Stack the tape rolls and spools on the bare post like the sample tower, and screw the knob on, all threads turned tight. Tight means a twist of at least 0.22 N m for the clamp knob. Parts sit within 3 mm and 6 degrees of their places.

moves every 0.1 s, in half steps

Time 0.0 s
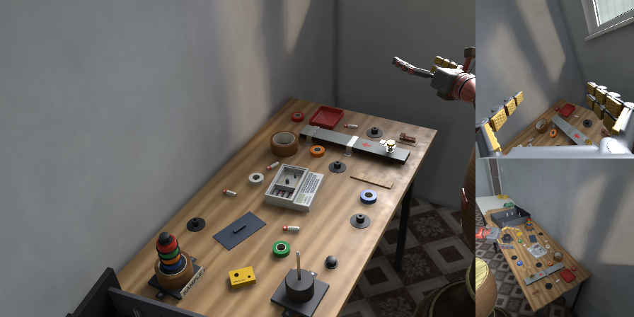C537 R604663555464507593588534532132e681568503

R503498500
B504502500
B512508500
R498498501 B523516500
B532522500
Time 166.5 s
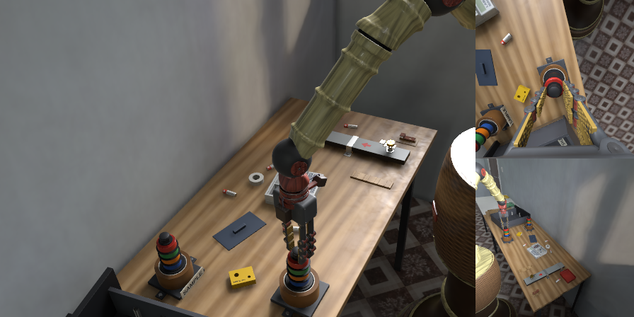C537 R511722449501600500574499432038e582578470

R503496500498390501500
R501496502498388501500
R502496503498388501500
R502496503500390500500
R501496502500390500500
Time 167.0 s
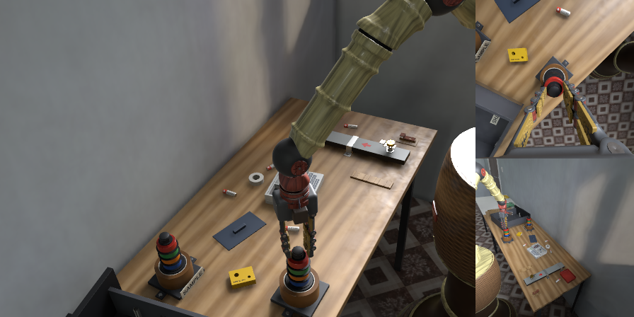C537 R511721449501600500596499529038e582578470

R503498500498390501500
R503498500498390501500
R504496502498388501500
R502496503500388500500
R502496503500390500500
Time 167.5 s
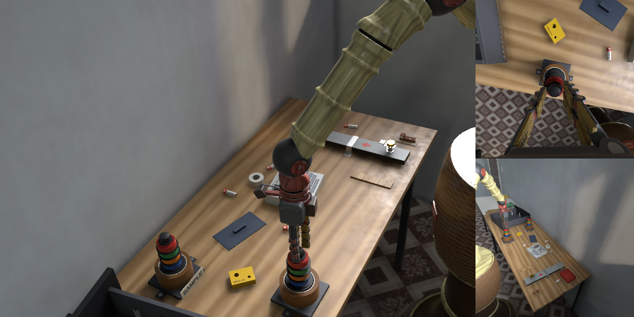C537 R511722449500600500523500597038e582578470

R503496500498414501500
R503496500498458501500
hold
hold
R501496502500500500481
hold
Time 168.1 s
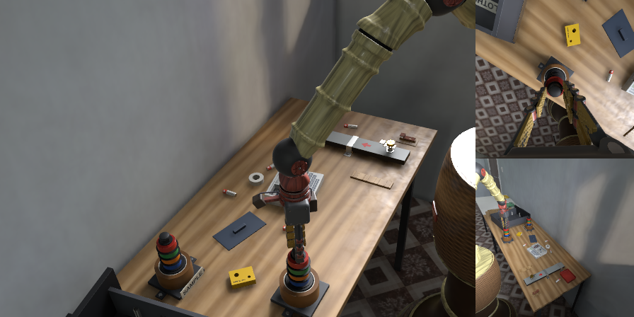C537 R511722449500600500494500600038e582578471

hold
hold
hold
hold
hold
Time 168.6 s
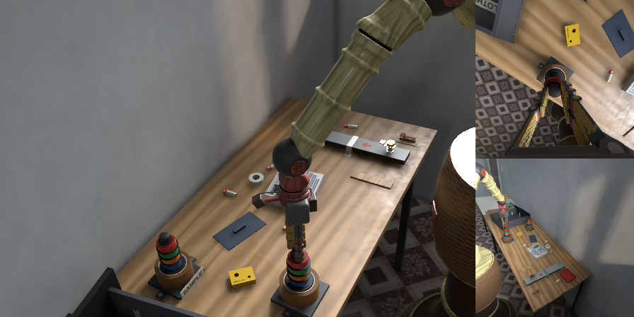C537 R511722449500600500494500600028e582578470

hold
R503498500500526500500
R503498500500570500500
R503498500500600500500
R503498500500610500500
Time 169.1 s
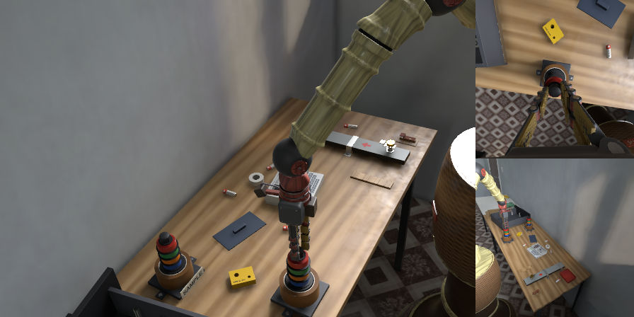C537 R511722449500600499546500589028e582578471

R504498502500612500500
R504498502502612499500
R504498502502612499500
R504498502502612499500
R504498502500612500500
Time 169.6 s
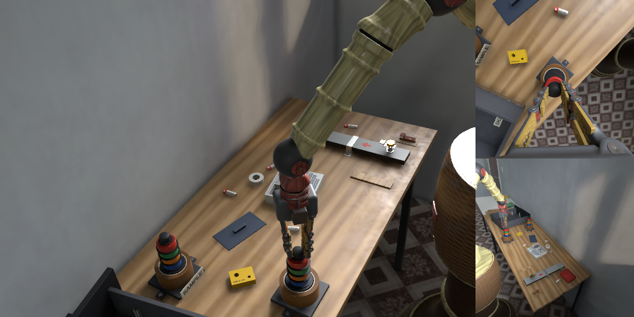C537 R511722449500600500600500505028e583578470

R504498502500612500500
R504498502499610498500
R504498502499610498500
R506498501500612500500
R506498501500612500500
